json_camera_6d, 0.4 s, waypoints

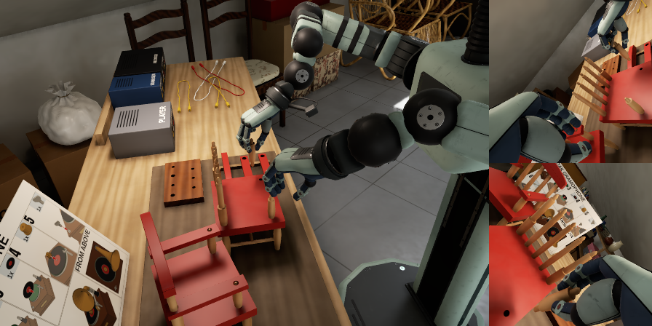R 20 -40 914, -14 84 52, -91 10 -41, 10, tips 13 28 105, 20 51 105, 5 51 105, -9 36 48. L 77 47 651, -12 73 68, 82 45 -34, 20, tips 13 -23 105, 18 -56 106, 4 -56 105, -10 -56 102. Base. Camera 714, -6 -80 -59
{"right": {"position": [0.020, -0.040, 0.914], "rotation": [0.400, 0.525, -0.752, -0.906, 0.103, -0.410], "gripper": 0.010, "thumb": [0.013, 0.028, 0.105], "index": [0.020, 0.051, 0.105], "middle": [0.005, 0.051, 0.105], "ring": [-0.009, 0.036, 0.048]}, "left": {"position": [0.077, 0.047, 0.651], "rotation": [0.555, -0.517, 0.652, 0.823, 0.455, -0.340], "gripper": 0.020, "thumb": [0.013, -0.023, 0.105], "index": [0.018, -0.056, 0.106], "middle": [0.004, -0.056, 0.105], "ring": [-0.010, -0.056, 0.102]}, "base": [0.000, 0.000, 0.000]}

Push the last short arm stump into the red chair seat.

{"right": {"position": [0.041, -0.015, 0.911], "rotation": [0.431, 0.513, -0.742, -0.894, 0.132, -0.428], "gripper": 0.000, "thumb": [0.013, 0.035, 0.102], "index": [0.020, 0.048, 0.104], "middle": [0.005, 0.049, 0.105], "ring": [-0.009, 0.036, 0.048]}, "left": {"position": [0.077, 0.047, 0.652], "rotation": [0.555, -0.517, 0.652, 0.823, 0.455, -0.340], "gripper": 0.019, "thumb": [0.013, -0.023, 0.105], "index": [0.018, -0.056, 0.106], "middle": [0.003, -0.056, 0.105], "ring": [-0.010, -0.057, 0.102]}, "base": [0.000, 0.000, 0.000]}
